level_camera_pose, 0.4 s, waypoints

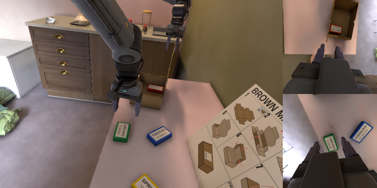R -17 382 502, 3 99 13, 97 0 -23, 73. L 195 261 936, -12 88 -45, -98 -3 21, 36. Base. Camera 474, 5 52 85, 100 -10 0
R496596375503599513597500477073 L549565484488588455402497521036 B500500500

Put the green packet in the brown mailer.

R493606367501599514600500492073
